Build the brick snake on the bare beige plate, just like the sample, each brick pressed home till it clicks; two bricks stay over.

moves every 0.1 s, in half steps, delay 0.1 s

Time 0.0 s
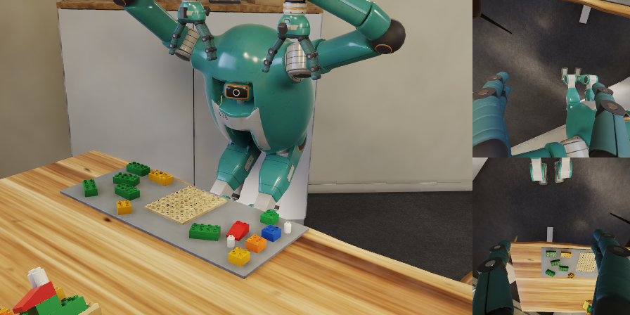C521 R469561620500600500586500449126t500425646i512574647m488574647e409520662 L539565578500600500415500552126t500575645i512426647m488426647e604542587

hold
B503502501
B512507502
B524514504
B535521507
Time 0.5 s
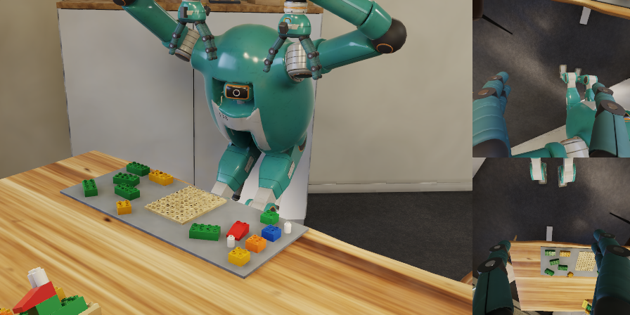C521 R469560619500600500586499449126t500425646i512574647m488574647e409520660 L540564577500600500415500552126t500575645i512426647m488426647e604542585

B543527509
B548530510
B551532510
B550531510
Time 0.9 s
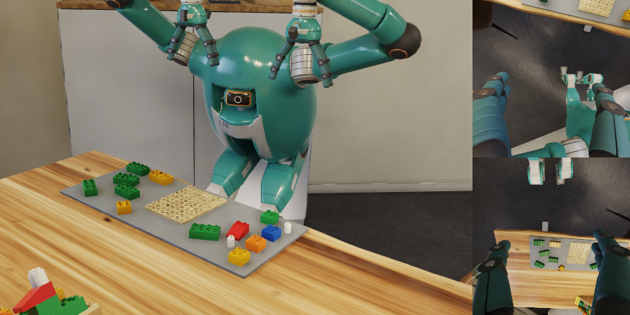C521 R472561592500600500587500451126t500425646i512574647m488574647e411520636 L544565552500600500413500549126t500575645i512426647m488426647e607542566

B547529509
B541526508
B533520507
B523514505
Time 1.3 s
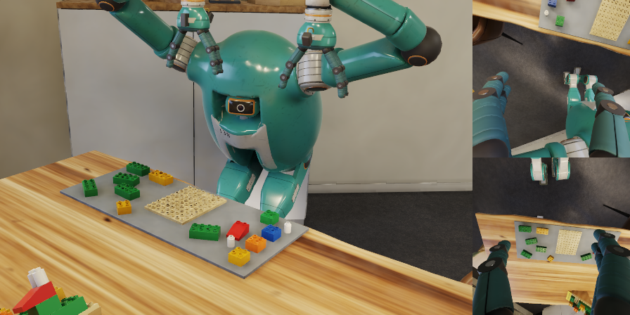C521 R475561566500600500589500454126t500425646i512574647m488574647e413520608 L548565528500600500412500547126t500575645i512426647m488426647e611542543

B512507502
hold
hold
hold
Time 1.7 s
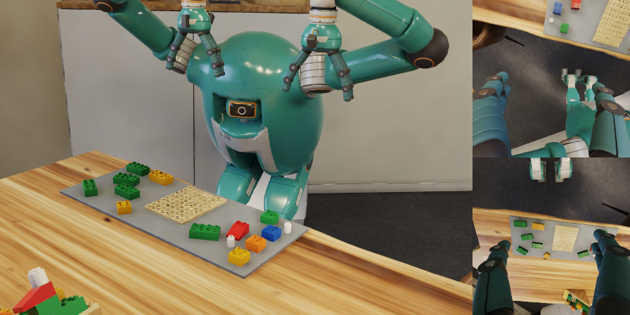C521 R476561561500600500589500454126t500425646i512574647m488574647e414520599 L549565524500600500412500547126t500575645i512426647m488426647e613542537

hold
hold
hold
hold
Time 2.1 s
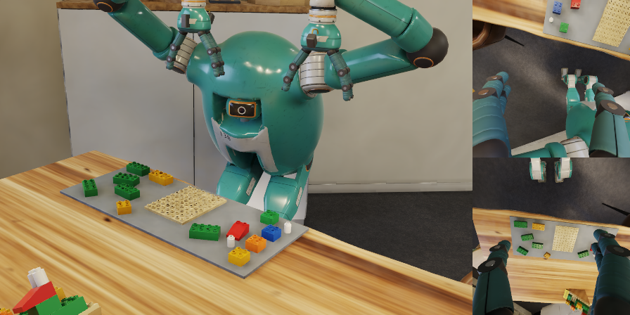C521 R476561561500600500589500454126t500425646i512574647m488574647e414520600 L549565524500600500412500547126t500575645i512426647m488426647e612542537

R494508497500496500500t500505500i500495500m500495500 L490512490500504500500t500495500i500505500m500505500
R490518493500494500500t500512500i500488500m500488500 L479526478500510500500t500488500i500512500m500512500
R486524488500490500500t500511500i500489500m500489500 L467540468500518500500t500488500i500512500m500512500
R483526488500488500500t500510499i500490499m500490499 L457550458500524500500t500490500i500511500m500511500
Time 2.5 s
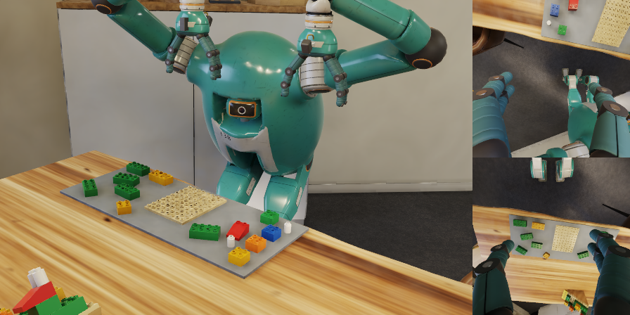C521 R474563560500600500590500457114t500434646i512565647m488565647e413521599 L546569521500600500414500551115t500567646i512435647m488435647e611542536

R479532487500484500500t500507499i500490499m500490499 L451558450500532500500t500493500i500511500m500511500
R476540484500482500500t500506500i500489500m500489500 L448562448500536500500t500495500i500511500m500511500
R474544481500478500500t500506500i500488500m500488500 L448564448499540501500t500495500i500511500m500511500
R474544481500474500500t500506500i500487500m500487500 L448566448499542501500t500494500i500511500m500511500e460518469
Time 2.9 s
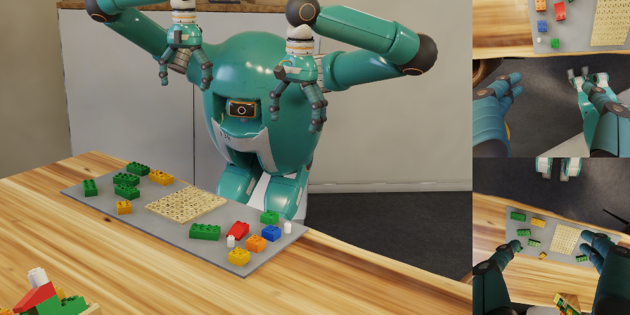C521 R470570557500600500594500467095t500442645i512554646m488554646e409527598 L536580511500600501427500568095t500558646i512447647m488447647e604545529

R474544481500472500500t500507500i500488500m500488500 L448564448499542501500t500492500i500511500m500511500e454518469
R471546481500472500500t500508500i500488500m500488500 L446564449500544500500t500492500i500511500m500511500e451520469
R471548481500470500500t500509500i500488500m500488500 L446564449500546500500t500491500i500512500m500512500
R471548481499468501500t500509500i500489500m500489500 L448564448499546501500t500491500i500512500m500512500
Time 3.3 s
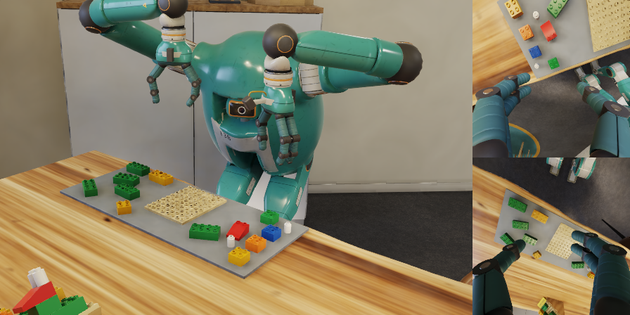C521 R463581552501600500600499490069t500451646i512538647m488538647e405534597 L523596498500600501457499590071t500549646i512461647m488461647e593549521

R472546479499468501500t500509500i500495500m500495500e486528500 L448564448499544501500t500491500i500505500m500505500
R472546479500468500500t500511500i500496500m500496500e487524501 L448564448499542501500t500491500i500505500m500505500
R471546481500468500500t500512500e486530500 L449564449499540501500t500489500
R471546481500468500500t500503499i500495499m500495499 L448562450499536501500t500497499i500504499m500504499
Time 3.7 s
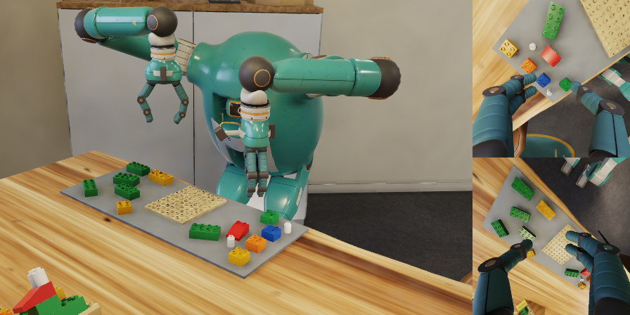C521 R457592548500600500599500515050t500463646i512530647m488530647e401541596 L511610486500600501489499599051t500538646i512470647m488470647e581556515

R471548481500468500500t500512497i500488497m500488497 L452560455499532499500t500487497i500512497m500512497
R472548479500468500500t500504500i500498500m500498500 L459552459499526499500t500497499i500502499m500502499
R474546481500468500500t500513498i500493499m500493499 L468540469499518501500t500487497i500507498m500507498
R474546481499468501500t500498502i500506502m500506502 L479526478499510501500t500501501i500494501m500494501
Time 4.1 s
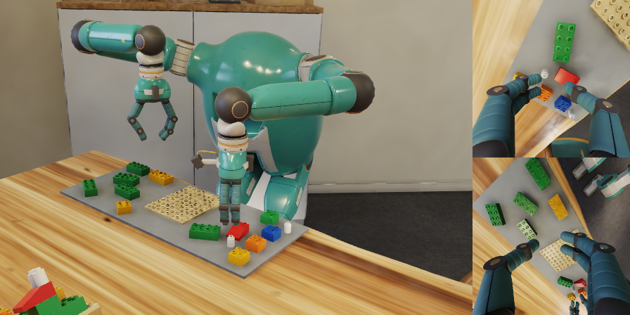C521 R451602543501600501592499539033t500473644i512523645m488523645e398549596 L501622476501600501511499599035t500528644i512477645m488477645e567564512

R471548481499468501500t500496501i500506501m500506501 L489512488
R471548481500470500500 L497502497499502501500
R471546481500474500500e496522498
R474544481500476500500e496516498 L500500500500500500500
